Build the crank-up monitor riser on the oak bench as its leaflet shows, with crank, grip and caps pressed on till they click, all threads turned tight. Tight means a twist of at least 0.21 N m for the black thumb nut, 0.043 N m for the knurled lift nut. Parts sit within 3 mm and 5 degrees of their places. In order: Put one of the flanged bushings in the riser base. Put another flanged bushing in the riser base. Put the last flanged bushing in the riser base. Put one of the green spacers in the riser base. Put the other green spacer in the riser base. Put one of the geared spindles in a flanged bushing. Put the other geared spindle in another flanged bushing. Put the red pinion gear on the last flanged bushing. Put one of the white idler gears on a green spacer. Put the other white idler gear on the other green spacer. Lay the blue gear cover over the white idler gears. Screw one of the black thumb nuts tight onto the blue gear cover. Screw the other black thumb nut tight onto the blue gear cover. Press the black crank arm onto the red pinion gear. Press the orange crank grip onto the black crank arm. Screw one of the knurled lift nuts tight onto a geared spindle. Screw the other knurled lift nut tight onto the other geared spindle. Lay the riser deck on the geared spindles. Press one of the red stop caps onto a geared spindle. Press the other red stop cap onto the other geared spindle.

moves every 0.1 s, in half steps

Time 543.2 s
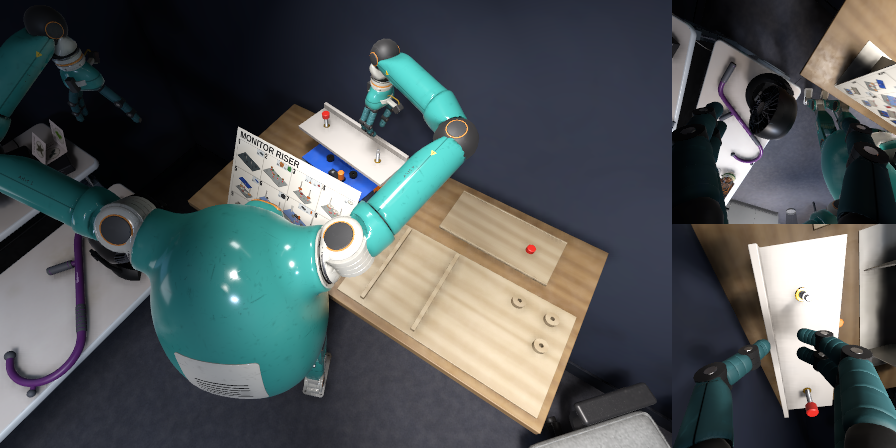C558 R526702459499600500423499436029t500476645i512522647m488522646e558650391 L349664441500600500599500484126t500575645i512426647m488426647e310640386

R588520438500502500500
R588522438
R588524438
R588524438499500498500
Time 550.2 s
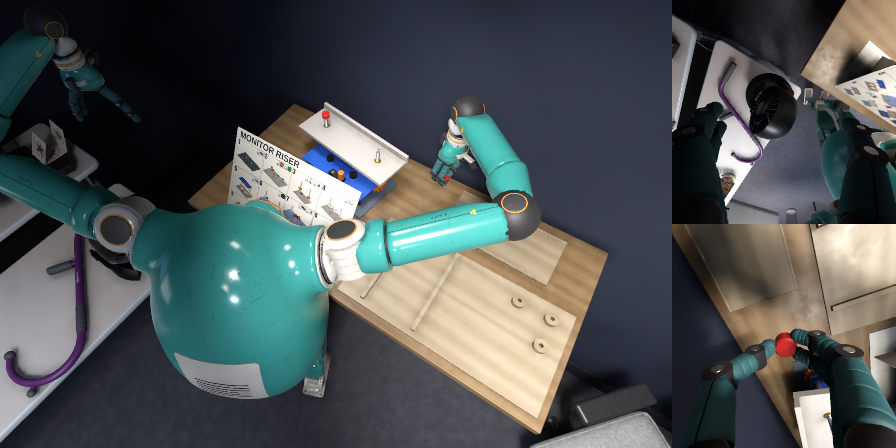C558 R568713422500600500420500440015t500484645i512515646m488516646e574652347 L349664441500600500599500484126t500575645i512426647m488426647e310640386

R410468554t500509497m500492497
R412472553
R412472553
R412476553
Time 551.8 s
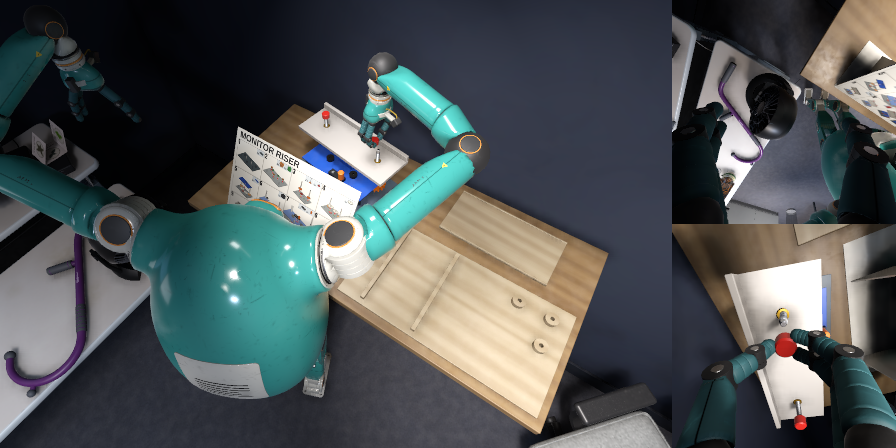C558 R522704450500600500421500439015t500483645i512515646m488516646e562655387 L349664441500600500599500484126t500575645i512426647m488426647e310640386

hold
Rt500510496i500492497m500491497
Rt500512496i500491497m500490497
Rt500512495m500489496
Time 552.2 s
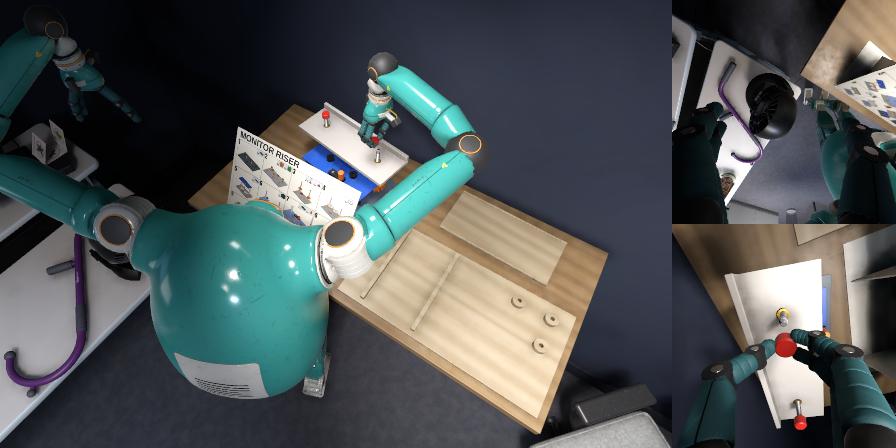C558 R522704450500600500421500439015t500484645i512515646m488516646e562655387 L349664441500600500599500484126t500575645i512426647m488426647e310640386

hold
R502500499
R510506489499500503500
R518512481499500507500
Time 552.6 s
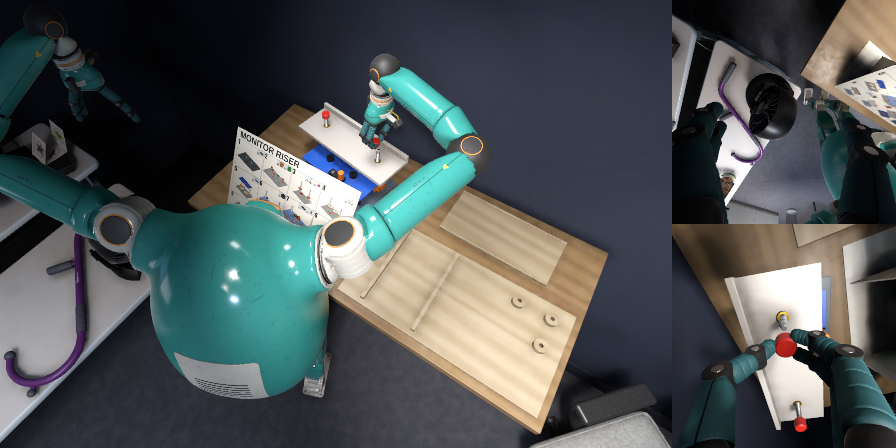C558 R523704449499600500421499439015t500484644i512515646m488516646e563655386 L349664441500600500599500484126t500575645i512426647m488426647e310640386

R517514484
R507514492t500511496m500490496
R501512497
R500508500
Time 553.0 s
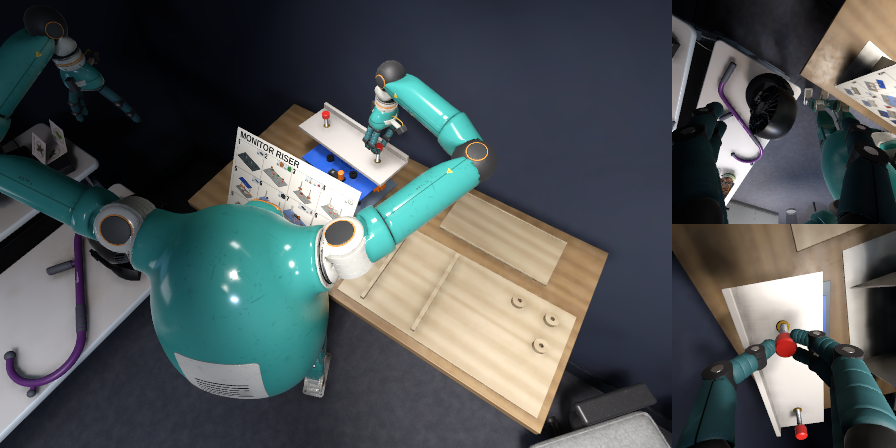C558 R525708447496600500421497439015t500484645i512515646m488516646e565656383 L349664441500600500599500484126t500575645i512426647m488426647e310640386

R500506500
R500506500
R500508500
R500508500
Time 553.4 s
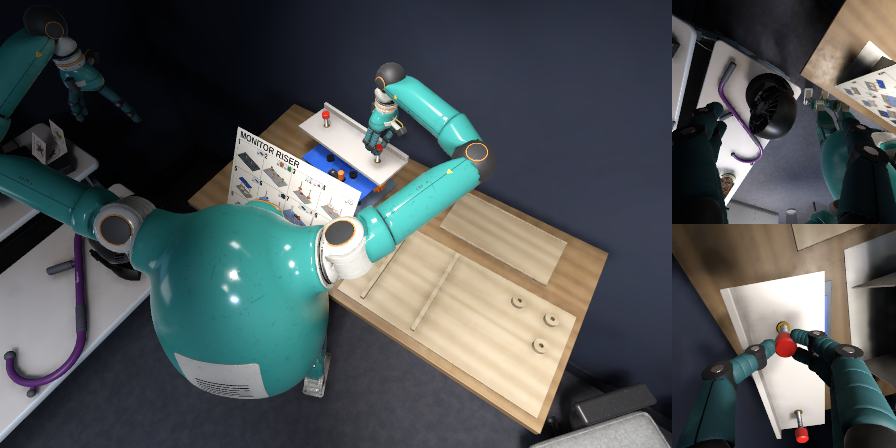C558 R525709447496600500421497439015t500484645i512515646m488516646e565657383 L349664441500600500599500484126t500575645i512426647m488426647e310640386

hold
hold
hold
R500504500t500510496i500493497m500491497
R500508500
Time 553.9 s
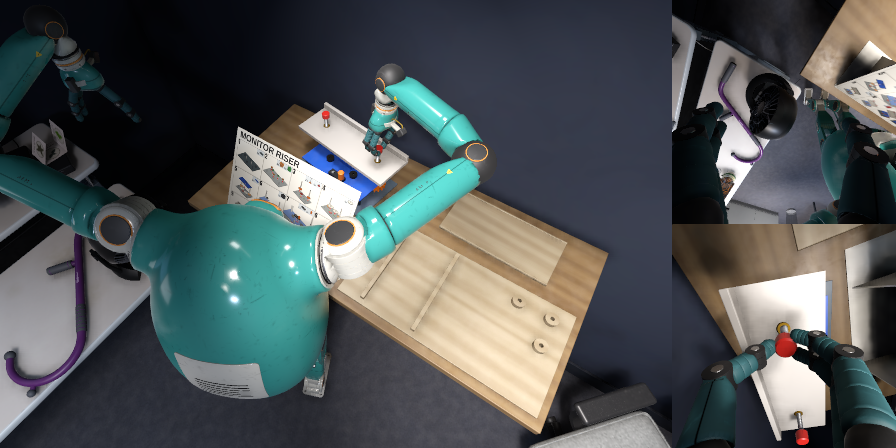C558 R525710447496600500421497439015t500484645i512515646m488516646e565657383 L349664441500600500599500484126t500575645i512426647m488426647e310640386

R500510500
R500510500i500492497m500490497
R500510500
R500512500t500512495i500491497m500489496
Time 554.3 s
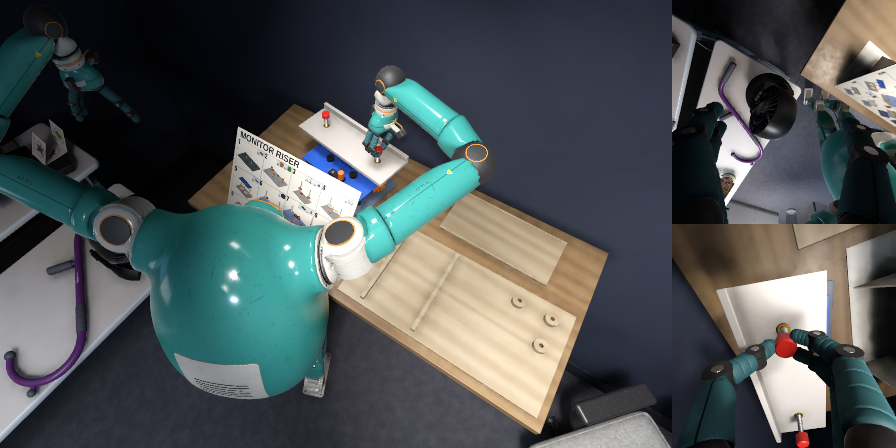C558 R525711447496600500421497439015t500484644i512514646m488516646e565658383 L349664440500600500599500484126t500575645i512426647m488426647e310639386

hold
hold
Rt500513495i500490497m500488496
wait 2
R500506500
R500502500
R500498500
R500494500
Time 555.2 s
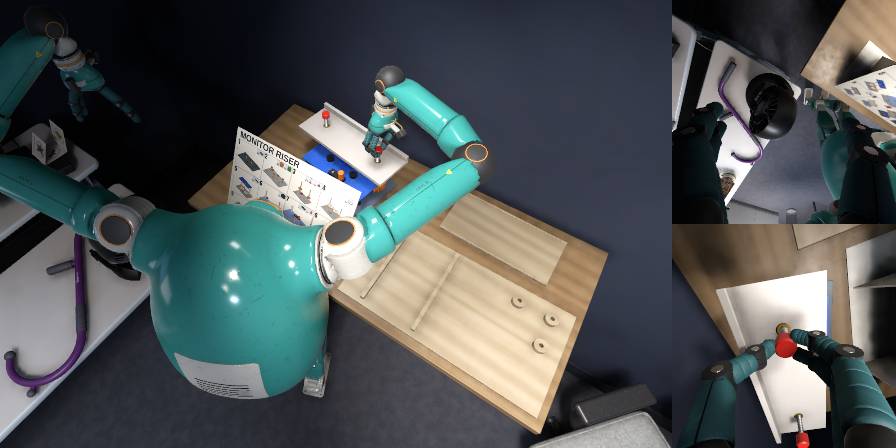C558 R525711447496600500421497439014t500484644i512514646m488516646e565658383 L349664441500600500599500484126t500575645i512426647m488426647e310640386

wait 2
R500498500t500512495i500492497m500490496
R500500500t500509497i500494498m500493497
Rt500503499i500498499m500497499
Rt500499500i500501500m500501500
Rt500498500i500502500m500502500
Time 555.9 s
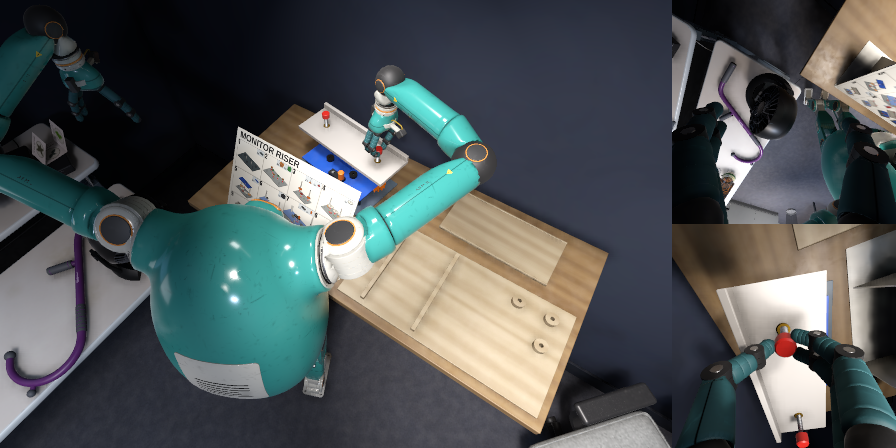C558 R525711447496600500421497439018t500482645i512516646m488518646e565658383 L349664441500600500599500484126t500575645i512426647m488426647e310640386

Rt500497500i500503500m500503500
Ri500503500
Rm500502500
R500502500i500503500m500501500
Rt500499500m500501500
Rt500498500i500502500m500501500
hold
Ri500501500
hold
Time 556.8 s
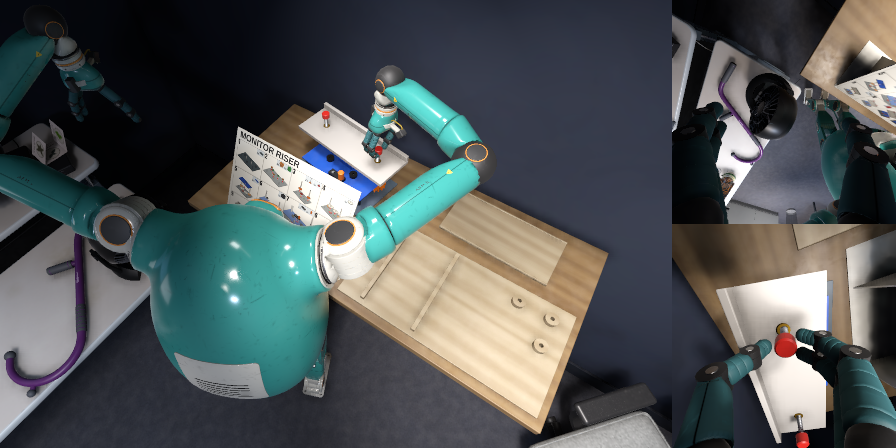C558 R525711447496600500421497439026t500478645i512521646m488521646e565658383 L349664441500600500599500484126t500575645i512426647m488426647e310640386

R500496500t500495500i500505500m500505500
R499478498t500488500i500512500m500512500
R498456495
R487436482
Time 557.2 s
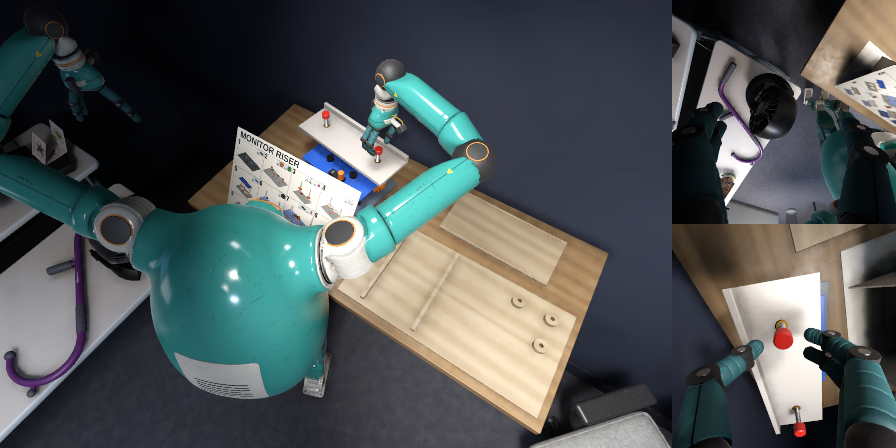C558 R524704446496600500421497439047t500467645i512531647m488531646e565656382 L349664441500600500599500484126t500575645i512426647m488426647e310640386

R474422468499500498500
R467418456
R464420450499500498500e494460487
R460422446499500498500
